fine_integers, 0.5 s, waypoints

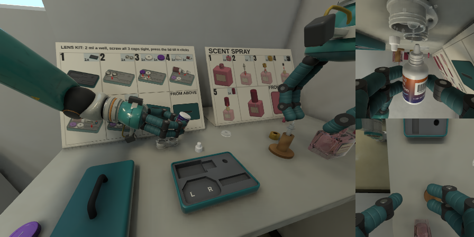R 313 -289 131, -1 0 -100, 100 6 -1, 32, tips 0 -25 145, 12 24 147, -12 24 147. L 467 -95 66, -13 -95 -27, 99 -14 0, 26, tips 0 22 145, 12 -21 146, -12 -21 146. Base. Head -14 26. Camera 194 -23 216, 87 -22 -44, -25 -97 0
31323,-28852,13060,-21556,-22781,50,3197,0,-2511,14549,1151,2397,14670,-1152,2396,14666,46720,-9502,6636,15263,13291,-11517,2565,0,2170,14501,1152,-2092,14615,-1151,-2119,14624,0,0,0,-2487,4503

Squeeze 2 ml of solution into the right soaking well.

31324,-28853,13061,-21556,-22781,50,3219,0,-2588,14554,1151,2407,14665,-1152,2375,14655,46786,-9483,6677,15263,13290,-11517,1118,0,945,14057,1151,-1008,14237,-1151,-1179,14322,-31,10,0,-2543,4331
